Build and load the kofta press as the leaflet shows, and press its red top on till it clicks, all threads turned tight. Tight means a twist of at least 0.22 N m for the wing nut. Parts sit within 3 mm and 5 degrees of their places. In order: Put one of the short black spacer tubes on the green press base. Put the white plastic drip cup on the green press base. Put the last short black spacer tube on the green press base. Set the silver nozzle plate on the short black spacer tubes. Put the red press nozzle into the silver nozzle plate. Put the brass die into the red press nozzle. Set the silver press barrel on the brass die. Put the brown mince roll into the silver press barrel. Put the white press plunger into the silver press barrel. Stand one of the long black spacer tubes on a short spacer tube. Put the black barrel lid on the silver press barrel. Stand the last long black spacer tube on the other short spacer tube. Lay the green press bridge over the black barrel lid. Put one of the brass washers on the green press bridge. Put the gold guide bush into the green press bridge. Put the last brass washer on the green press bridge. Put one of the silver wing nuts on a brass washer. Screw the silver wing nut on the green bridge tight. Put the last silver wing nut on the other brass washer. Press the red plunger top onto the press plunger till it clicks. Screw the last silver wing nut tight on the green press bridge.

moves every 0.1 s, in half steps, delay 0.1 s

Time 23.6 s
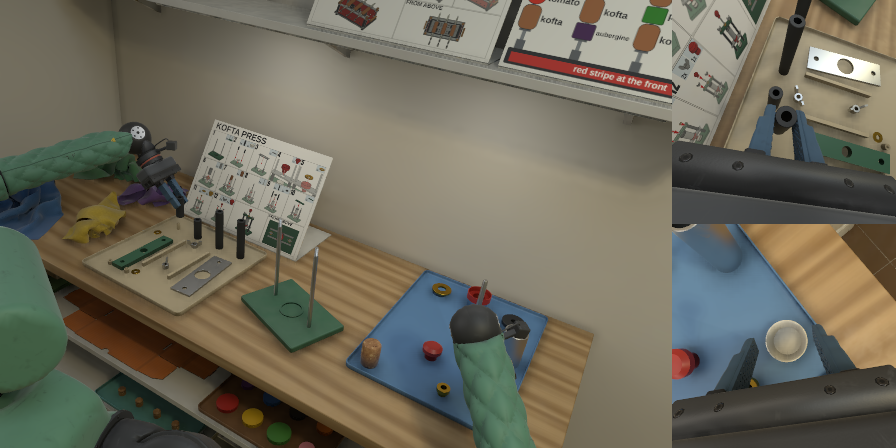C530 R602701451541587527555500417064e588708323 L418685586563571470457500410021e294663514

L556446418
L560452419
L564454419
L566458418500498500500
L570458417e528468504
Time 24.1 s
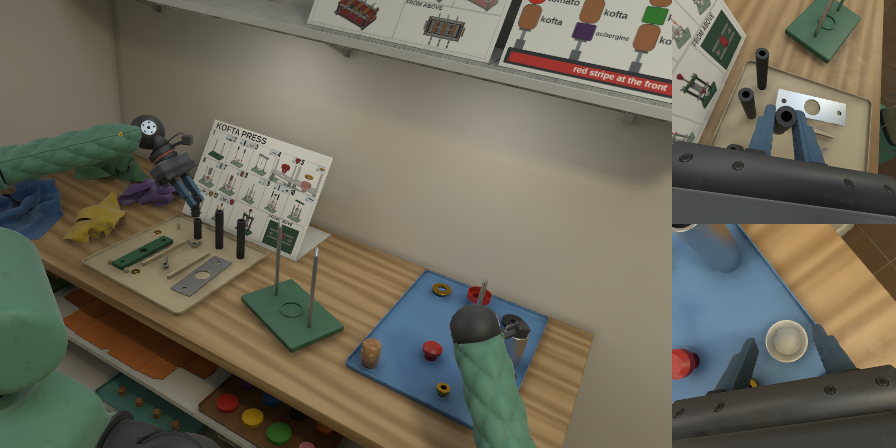C530 R602701451541587527555500417064e588709323 L435674565563571470457500410021e296656513

L569458420
L569460420
L571464419
L571462421500498498500
L572460419e548464506
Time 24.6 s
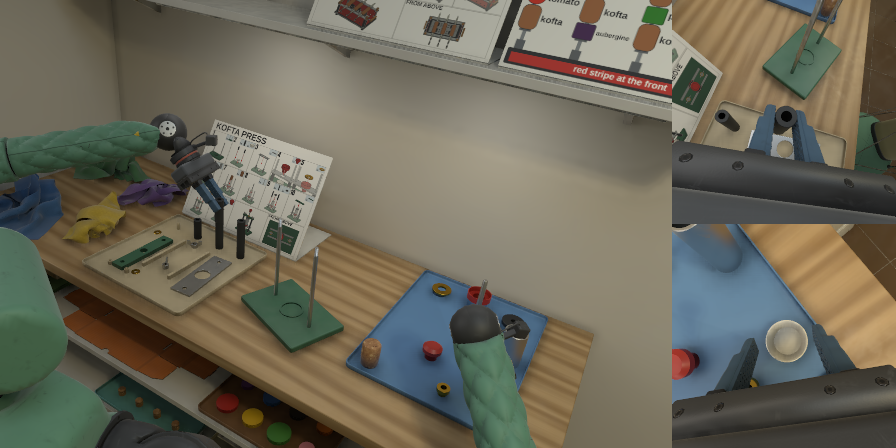C530 R602701451541587527555500417064e588708323 L455664544564571470458500409021e304647514

L569460422e552456503
L571460421e558458504
L574460425500498500500e562464505
L574460425e566466504
L574460425e570464501
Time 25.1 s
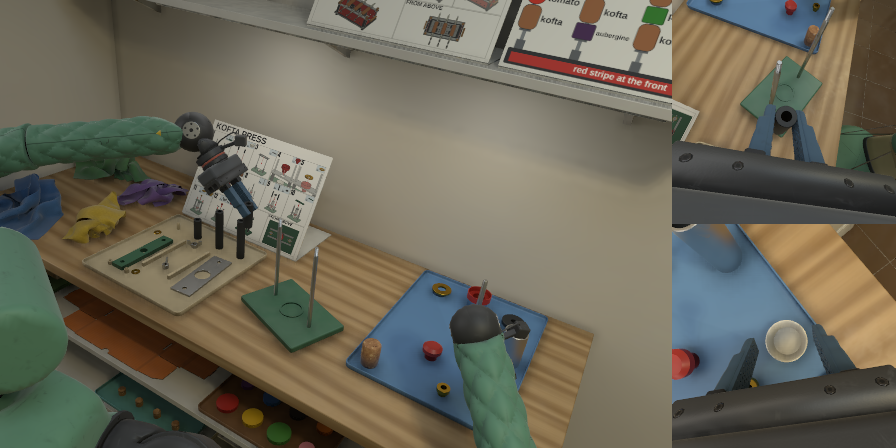C530 R602701451541587527555500417064e588708323 L475654524564571471459500409021e317635514

L574458425e573460498
L574456427
L573458431500498498500
L570462434
L553470450500498500500
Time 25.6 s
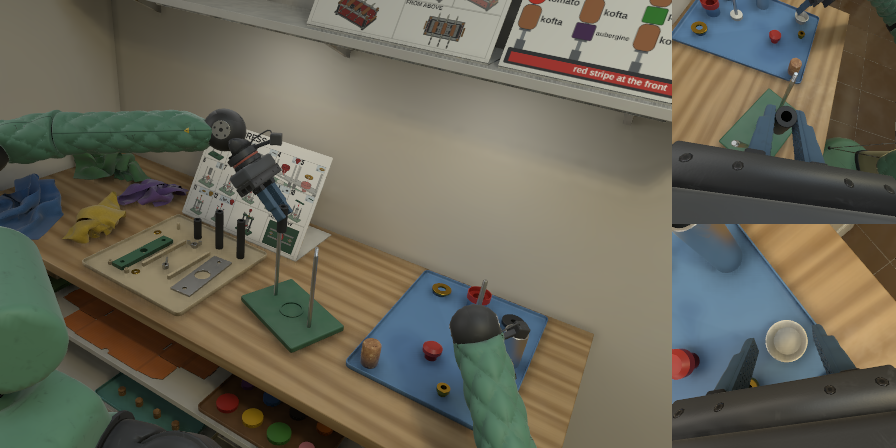C530 R602701451541587527555500417064e588708323 L495644505564571471460499408021e335623512

L532480467
L513488483
hold
L498496500
hold
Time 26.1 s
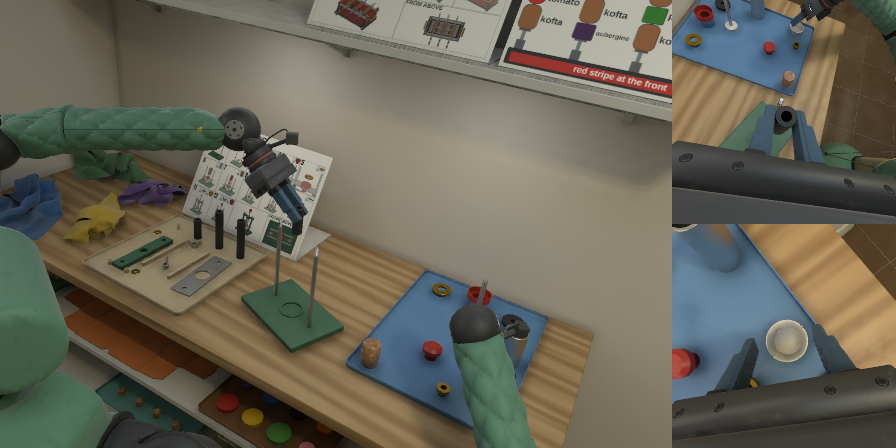C530 R602700451541587527555500417064e588708323 L500642501564571472460499408021e339621511

R500496498500500498510 L501498496
L512498491
L526498486e536496498
L541500481e551496497
R498498498 L548504477500500498500e559500499
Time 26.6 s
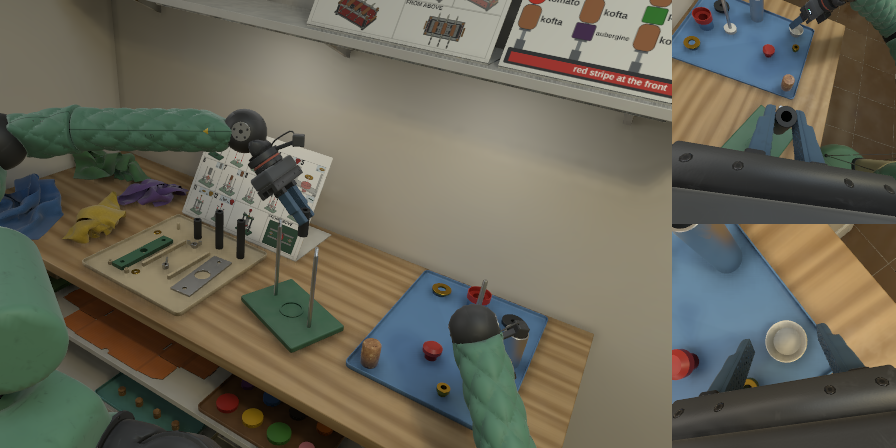C530 R602700451542587527555499417074e588708323 L505642499564571472460499408021e345619511

R498506498 L537512482
R496516499502498500500 L518518488
R496530499 L503518495
R498536498e492518490 L498516498
R498530498e494526499 L498522498
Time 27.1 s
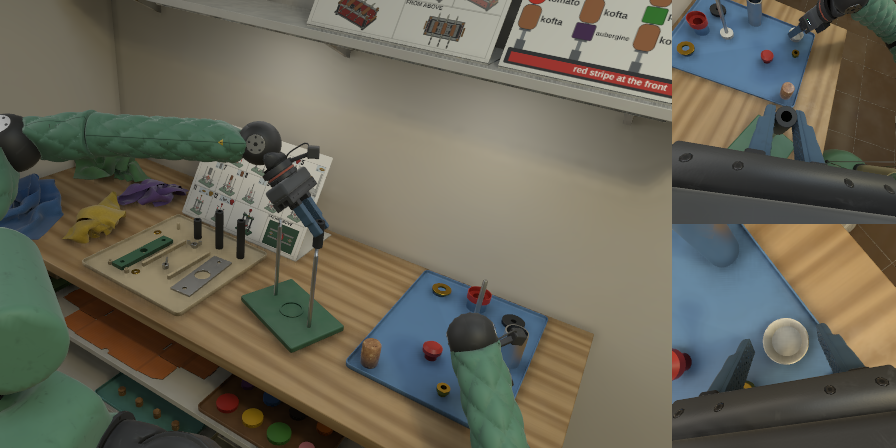C530 R602707451542586528556500417074e587711321 L511647496565571472460499408021e349620511

R498518498500500500480e495526507 L497536497
R498508498 L497558497
L498576498
L498586498
L498586498e509536514
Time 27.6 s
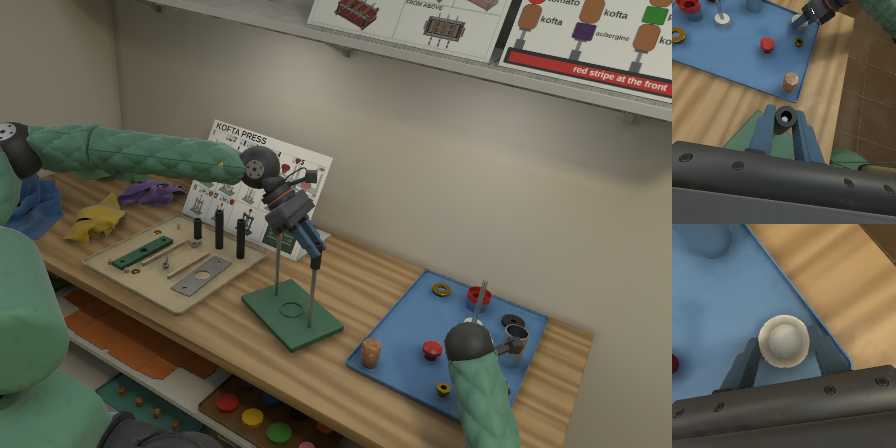C530 R601710451542587528556500417056e586714321 L511664496565571472460499408021e349627514

L498588498e511538514
L498586498
L498588498
L498586498
L498580498
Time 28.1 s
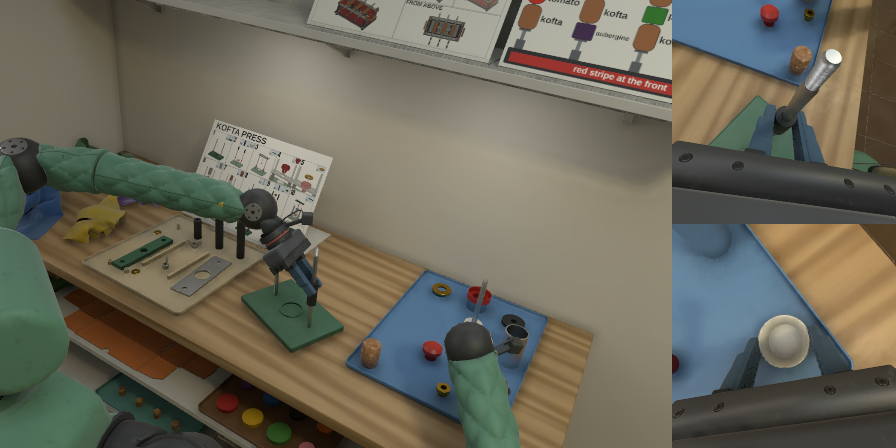C530 R601710451542587528556500417056e586715321 L511688496565571471460499408021e349637518

L498572498
L498548498
L498526498
hold
L498500498
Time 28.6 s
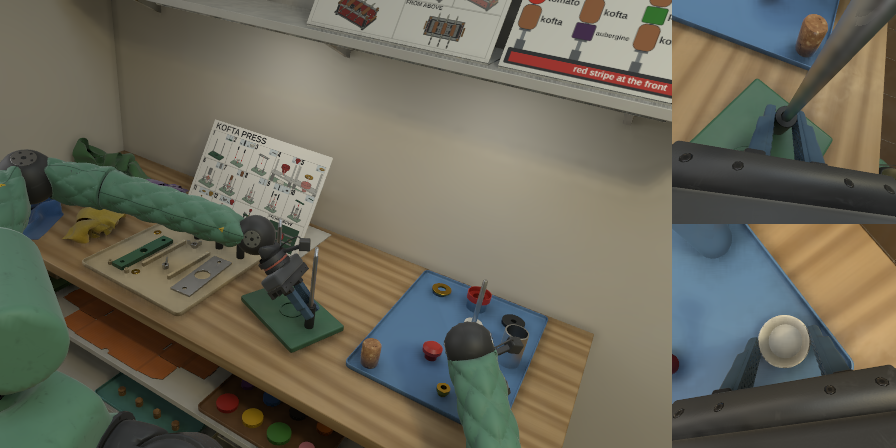C530 R601710451542587528556500417056e586715321 L511700496565571472460499408021e350642520

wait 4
R500498500
hold
hold
hold
L498498498502500500511
Le510500500
hold
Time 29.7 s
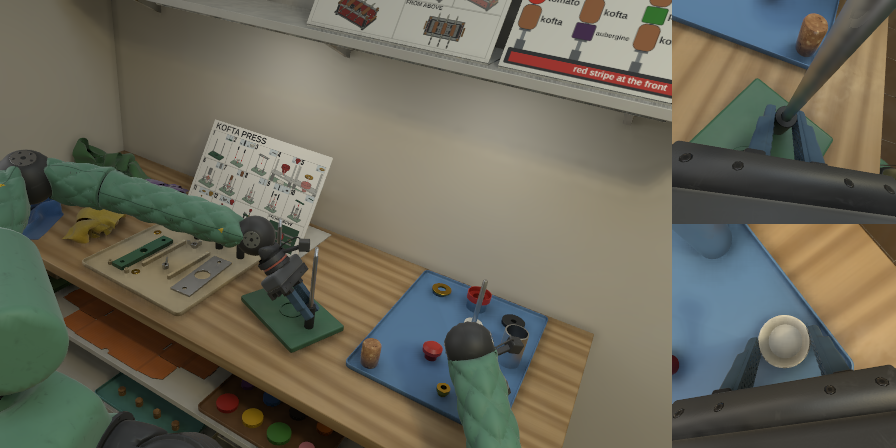C530 R602710451542587528556500417056e586715321 L511700496565571472460500408024e350642520

hold
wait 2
R500488500 L494490499
R499472504 L483478506
R482450510 L459468511
R455426518500498498500 L429460513
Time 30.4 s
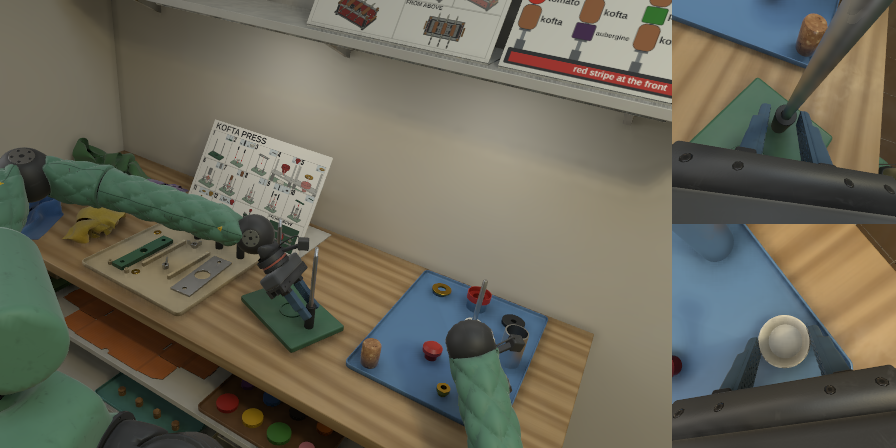C530 R602707452541587528556500417056e588713325 L509698497565571472460500408032e346640519

R431416523500496498500 L409460516e422504498
R420418528500496500500 L396466522500502500500e409506495
R412432529500496500500 L396476531498502500508
R404448531500496500500 L398480540
R397462533500496500500 L405482551500502500500
